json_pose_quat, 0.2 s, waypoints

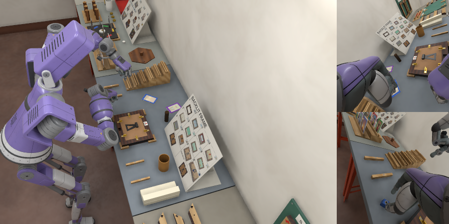R 347 216 52, 3 2 -100, 77 64 3, 15, tips 15 26 125, 15 68 125, 6 43 74, -10 40 66. L 456 266 183, 7 -7 -100, -71 70 -9, 0, tips 21 -44 80, 17 -48 125, 6 -43 75, -10 -40 66. Base. Camera 218 -1109 1388, 24 64 -73, 95 -31 4
{"right": {"position": [0.347, 0.216, 0.052], "rotation": [0.009, 0.423, 0.906, 0.013], "gripper": 0.015, "thumb": [0.015, 0.026, 0.125], "index": [0.015, 0.068, 0.125], "middle": [0.006, 0.043, 0.074], "ring": [-0.010, 0.040, 0.066]}, "left": {"position": [0.456, 0.266, 0.183], "rotation": [0.018, -0.383, 0.922, -0.043], "gripper": 0.000, "thumb": [0.021, -0.044, 0.080], "index": [0.017, -0.048, 0.125], "middle": [0.006, -0.043, 0.075], "ring": [-0.010, -0.040, 0.066]}, "base": [0.000, 0.000, 0.000]}

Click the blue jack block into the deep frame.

{"right": {"position": [0.347, 0.214, 0.052], "rotation": [0.008, 0.423, 0.906, 0.015], "thumb": [0.015, 0.025, 0.125], "index": [0.015, 0.069, 0.125]}, "left": {"position": [0.456, 0.265, 0.183]}}
